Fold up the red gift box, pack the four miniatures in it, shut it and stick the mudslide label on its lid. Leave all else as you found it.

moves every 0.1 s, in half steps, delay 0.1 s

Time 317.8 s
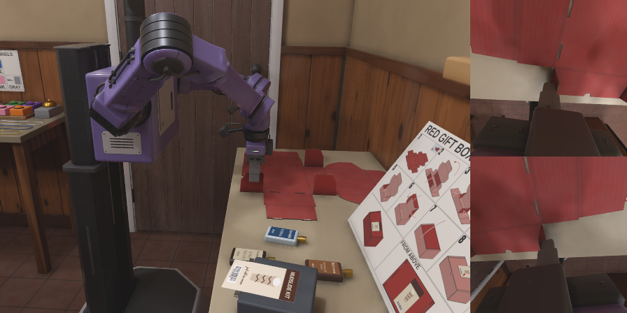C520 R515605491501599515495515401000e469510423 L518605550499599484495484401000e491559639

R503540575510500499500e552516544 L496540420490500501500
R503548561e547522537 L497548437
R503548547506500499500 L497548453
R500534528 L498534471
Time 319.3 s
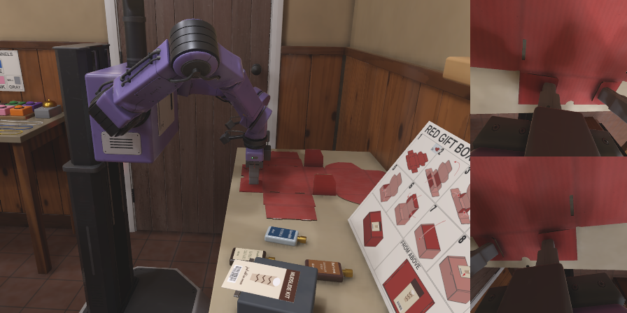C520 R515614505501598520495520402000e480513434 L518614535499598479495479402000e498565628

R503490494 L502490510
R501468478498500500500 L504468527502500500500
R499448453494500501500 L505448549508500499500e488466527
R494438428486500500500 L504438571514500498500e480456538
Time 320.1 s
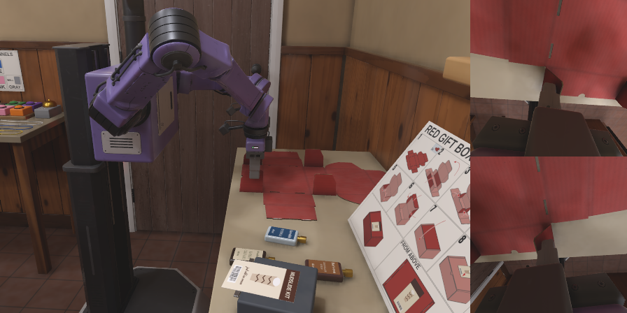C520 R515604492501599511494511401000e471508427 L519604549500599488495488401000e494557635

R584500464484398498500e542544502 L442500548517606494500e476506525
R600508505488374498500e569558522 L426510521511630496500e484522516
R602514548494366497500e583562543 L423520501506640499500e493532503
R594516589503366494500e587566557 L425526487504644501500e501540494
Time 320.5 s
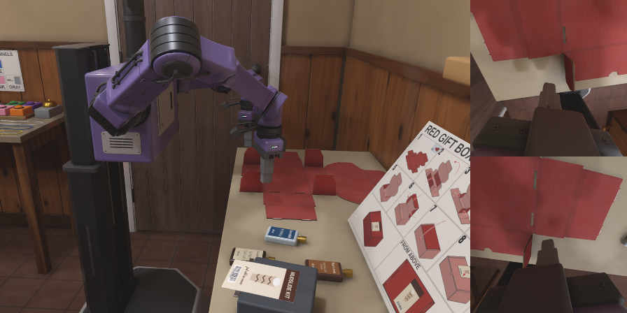C520 R525604483500600502536502407000e474513426 L512604559501600498452499412000e489557641

R577520623514376490500e578568558 L442534467502644500500e516550472
R553522649526392486500e567572550 L468540443502644500500e534560448
R532522663537406483500e556576543 L489538438500620500500e535556441
R521522669545416482500e549580540 L499524451500578500500e525542455
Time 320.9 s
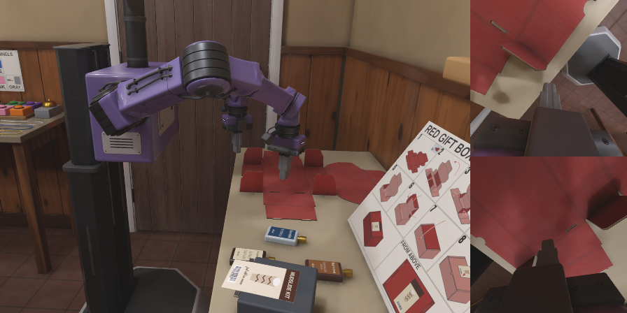C520 R538607503501600509590503457000e489527436 L502609554500600500402500481000e493567635

R515532646541432486500e541578536 Le511520477
R507552604530454488500e532568531 L501504492
R504556557517476492500e520554517
R500542524
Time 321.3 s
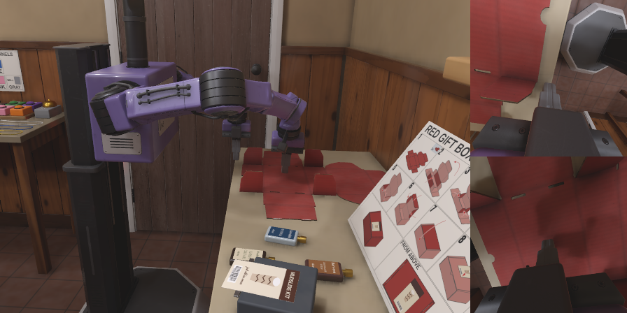C520 R541613524501596528600501492000e495537442 L502612549500600500400500506000e494569632

L500500498500500500500
L500500500
R499516506
hold
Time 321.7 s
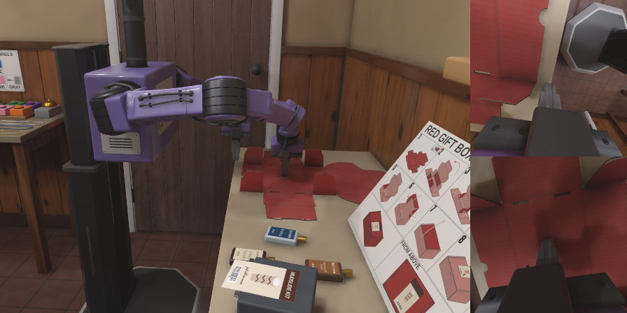C520 R541615525503595531600499494000e495539442 L502612549500600500400500506000e494569632

L502500502
hold
L510500501
L524500500
L533490499
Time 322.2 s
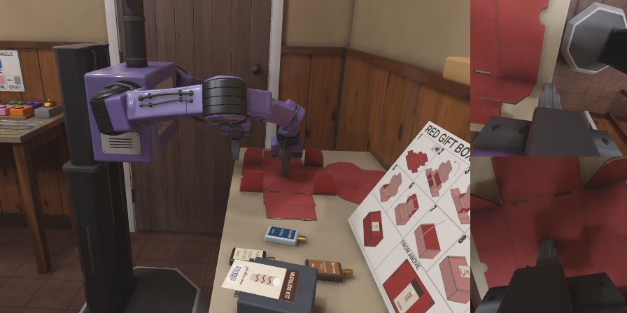C520 R541615525503595530600499494000e495539442 L502611549500600500400500506000e494569632

L533472499
L535456499
L538446500e513470494
L547446499
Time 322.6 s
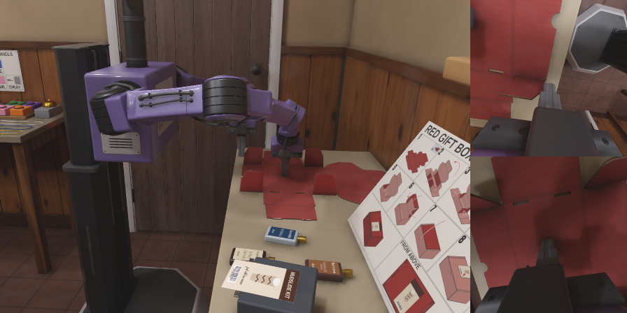C520 R541615525503595530600499494000e495539442 L507607549500600500400500506000e495566631

L559450499
R497516504 L569458496
L578470493
L582482494e516498474
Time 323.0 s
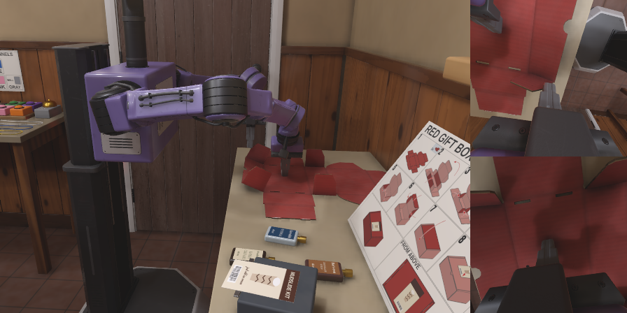C520 R541615525503595530600499494000e496539442 L516598548499600500400499506000e498561628

L586496495
L581508496
L576518495
L559522497
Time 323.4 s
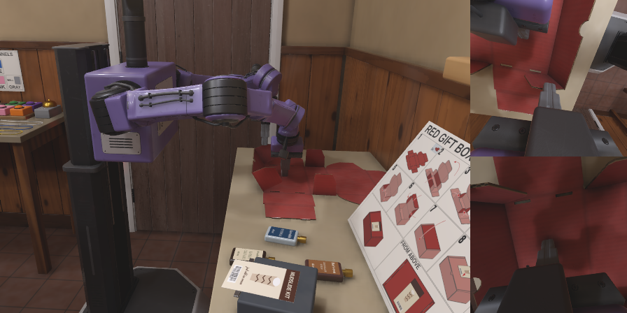C520 R541615525503595531600499494000e495539442 L527597547499600500400499506000e500561625

hold
L518516499
hold
hold
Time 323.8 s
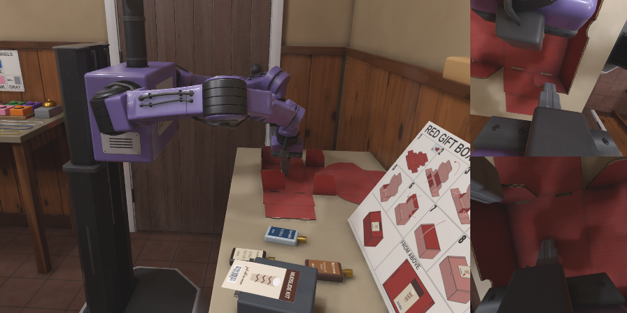C520 R541615525503595531600499494000e495539442 L533599547500600500400500506000e502562622

hold
L528486502500502500500e505496491
L556466504500504500500e514486476
L601462501e520486459
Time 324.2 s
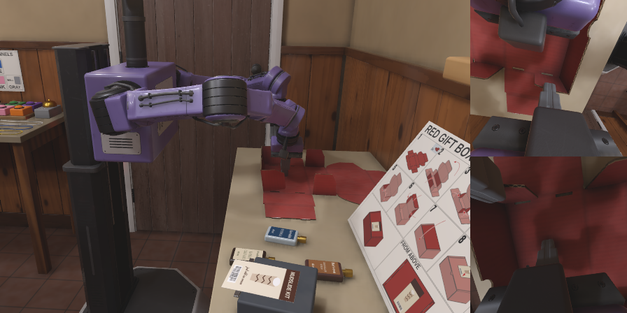C520 R541615525503595531600499494000e495539442 L536597547500600500400500507000e502562621

L630476497e528490435
L651494494e531500414
L659502491e530504395
L659504491e528494381
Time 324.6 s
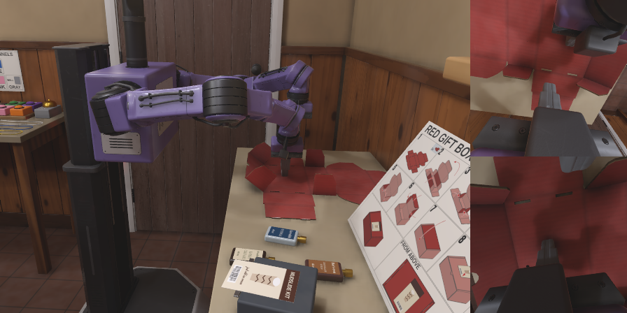C520 R541615525503595531600499494000e495539442 L558594546499600500400499507000e507560609

L651506490e522482366
L628528493
L600556495
L565588498
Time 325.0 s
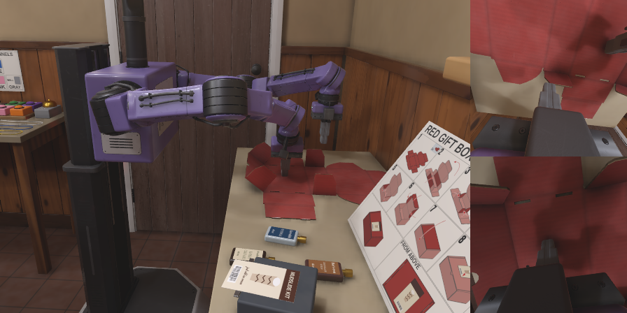C520 R541615525503595531600499494000e495539442 L577595545499600499400499507000e510558593

L539606498
L520592499
L510560499
hold
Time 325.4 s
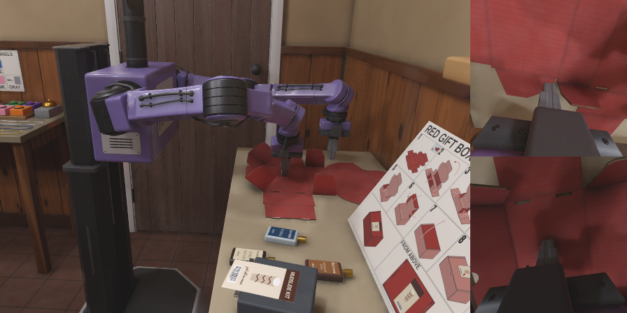C520 R541615525503595531600499494000e495539442 L583609544499600500400499507000e509559583

hold
hold
hold
hold
hold
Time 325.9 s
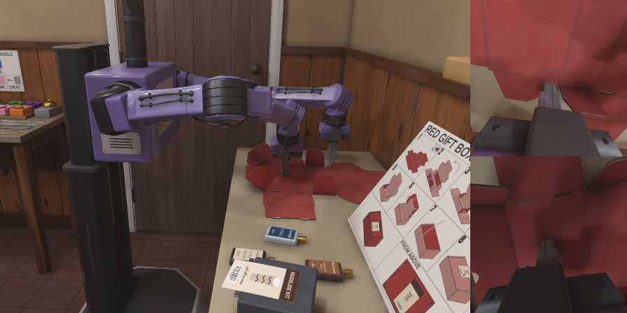C520 R541615525503595531600499494000e495539442 L583611544500600500400500507000e509561583

L502502500
L504502501
hold
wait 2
L490502502
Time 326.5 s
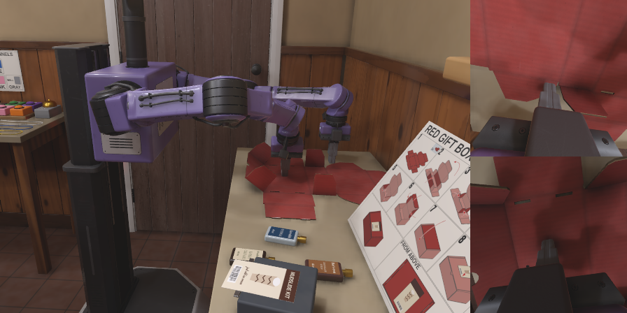C520 R541615525503595531600499494000e495539442 L584611544500600500400500507000e509560582

L477500503e500524542
L469484504e498524552
L469464504e499514544
L469448504499500494500
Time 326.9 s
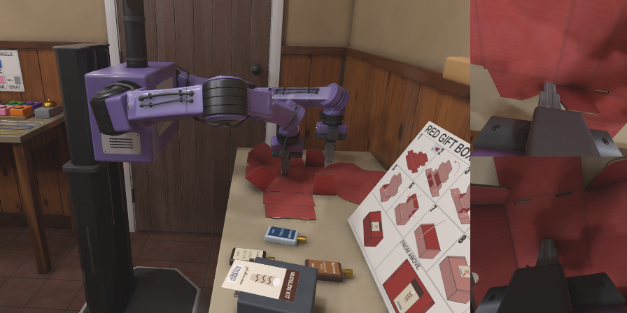C520 R541615525503595531600499494000e495539442 L580609545501600500400501507000e509563589

L463444505498500486500
L450448507498500475500
L440452507498500469500
R500516502 L428462506497500467500e475522597
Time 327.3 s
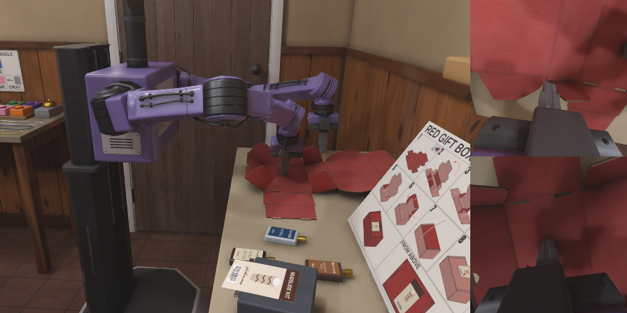C520 R541615525502595531600499494000e495539442 L573601546513599499401513507000e508565603

L423474503497500467500
L423490501498500469500
L425502501498502473500
L433516500499502482500
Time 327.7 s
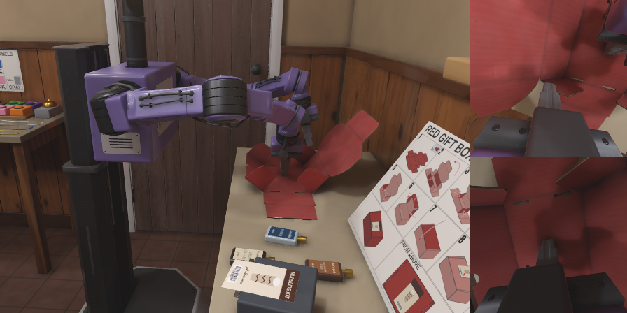C520 R541615525502595531600499494000e495539442 L563596546530595498405530506000e504567614

L443524500498502488500e476522539
R500516500 L464524499
L482520497500500498500
hold
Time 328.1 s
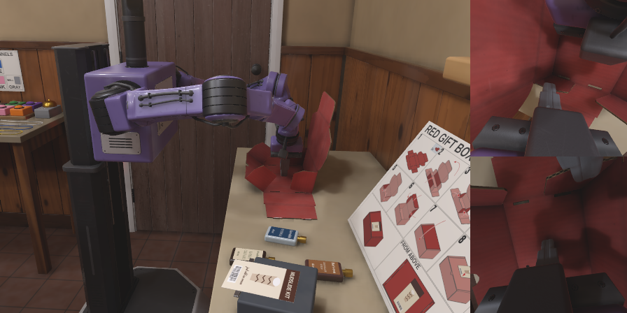C520 R541615525503595531600499494000e496539442 L554598546538592497408538507000e500570622

L502512498
hold
hold
R496476489490498502540 L502512500
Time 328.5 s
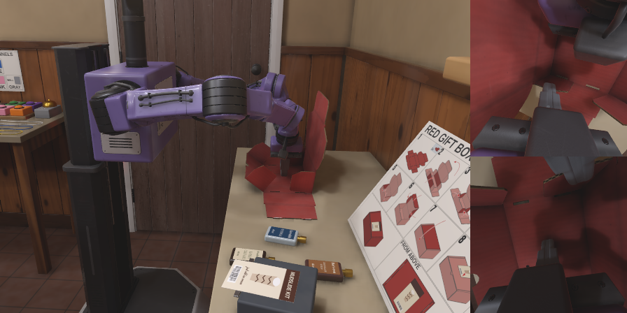C520 R541615525503595531600499494000e495539442 L553598546538592497408538506000e500570622

R487436478479498503540 L498512500
R462404456469498504540e474418496
R435390434465500503536e459404478
R412398410461500502500e443404461
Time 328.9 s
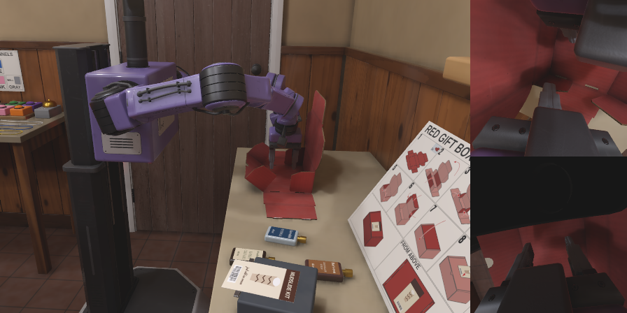C520 R538606522501598521600500495073e494532442 L552599546538593497408538507000e500570622

R404410395463500503500e433410450
R415438378471500502500e426438428
R432470371479500503500e426470412
R460522391e451506424
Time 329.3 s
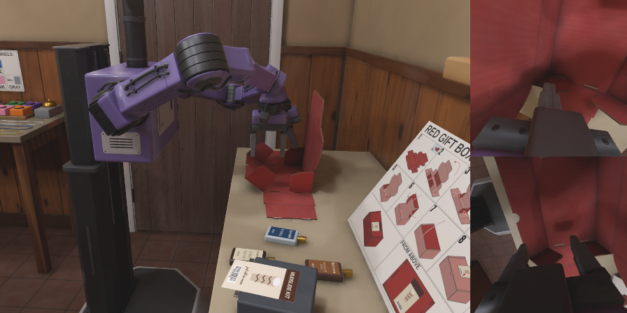C520 R523592503501600502600499495076e481518431 L552599546538593497408538507000e500570622

R483560427e479528450
R512558463 L504508501
R537532485
R555504494
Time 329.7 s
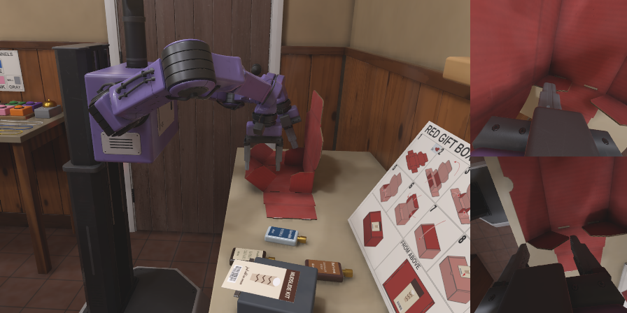C520 R522599493500600500600500495076e479521425 L552599546538593497408538507000e500570622

R563492495
R569494496
R569502496 L506508499
R565512500e525520520 L506508501
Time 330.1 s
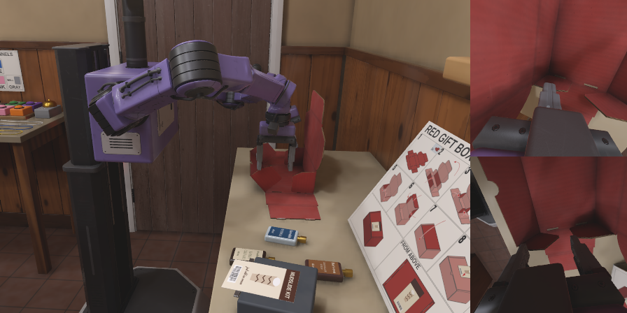C520 R531598493499600500600501495077e482522428 L552599546538593497408538507000e500570622

R556520502
R538520502
hold
hold
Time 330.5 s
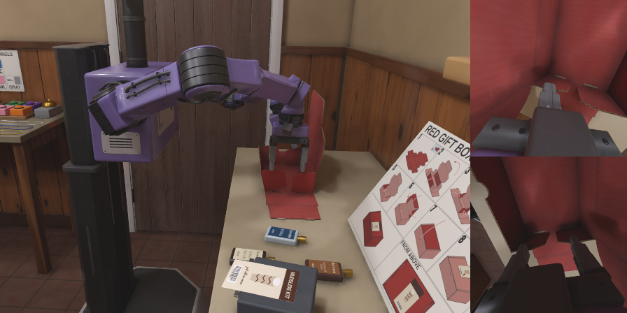C520 R539598493499600500600501496076e486524432 L552599546538593497408538507000e500570622

L506508499
hold
hold
R506518499500500498490
R510522498 L504504501500498502500
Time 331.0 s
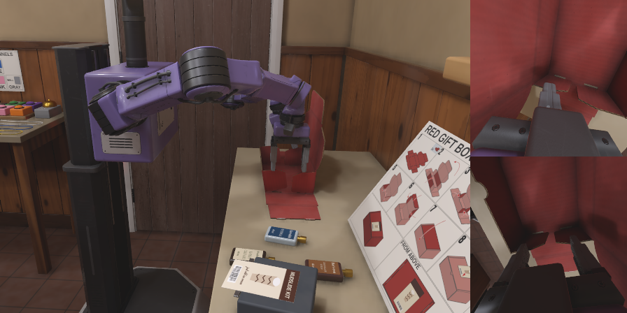C520 R539598493499600500600501496076e486524432 L552599546538593497408538507000e500570622

R512520498 L488484510499486508500
L472466524496470516500
L459466544492444529500e501446522
L452480562488422541500e493442533
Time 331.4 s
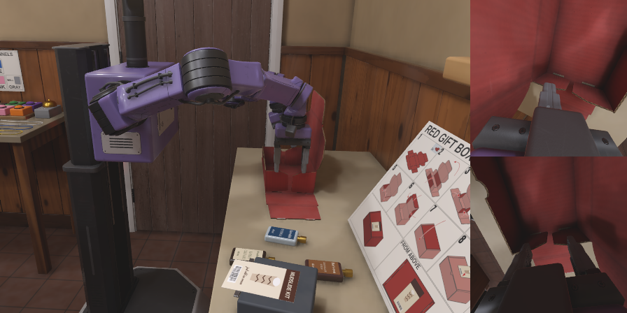C520 R540599493500600500600500496066e486525432 L550597548535594498406535501000e500568623

L455500574485406548500e484452542
L458510581485398548500
L470520591484392538500
L487528599488388528500e454480564
